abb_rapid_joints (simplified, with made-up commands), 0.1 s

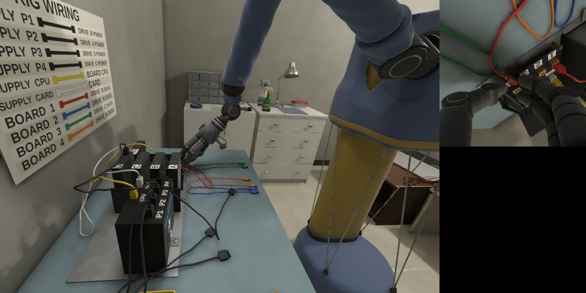R joints 145 57 95 119 40 -39 122, 79 -961 850, 17 -63 -75, 81 -35 48, 17, tips 0 -21 176, 15 18 178, -15 18 178. Torso joints 685. Base. Camera 787 -901 1231, -91 9 -41, 7 100 7
MoveAbsJ [144.6,57.2,95.4,119.5,40.0,-39.3,122.5], v10, fine, tool0;
g_MoveTo 16.6;
Set_thumb [0.0,-21.0,175.9];
Set_index [15.2,18.4,178.4];
Set_middle [-15.2,17.8,177.9];
Set_torso [684.8];
Set_base [0.0,0.0,0.0];

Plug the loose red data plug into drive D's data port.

MoveAbsJ [145.0,61.3,94.7,120.5,48.6,-49.1,108.2], v200, fine, tool0;
g_MoveTo 24.8;
Set_thumb [0.0,-28.1,177.9];
Set_index [15.2,19.7,178.5];
Set_middle [-15.2,19.3,177.9];
